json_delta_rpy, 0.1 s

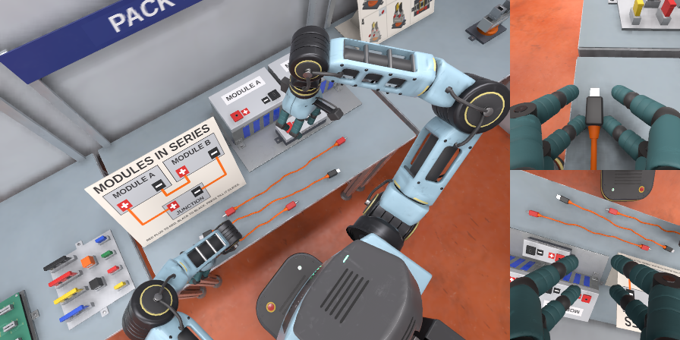R 363 -278 406, 0 0 -100, 0 100 0, 32, tips 19 -24 131, 19 24 131, -19 24 131, -19 -24 131. L 427 185 30, 24 75 -62, 95 -30 0, 32, tips 19 24 131, 19 -24 131, -19 -16 130, -19 15 130. Base. Camera 183 49 1012, 28 -26 -92, -77 -64 -6

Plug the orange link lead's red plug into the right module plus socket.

{"left": {"position": {"x": 1.4, "y": 4.1, "z": 6.3}, "rotation": {"roll": -2.0, "pitch": 1.0, "yaw": 2.0}}}
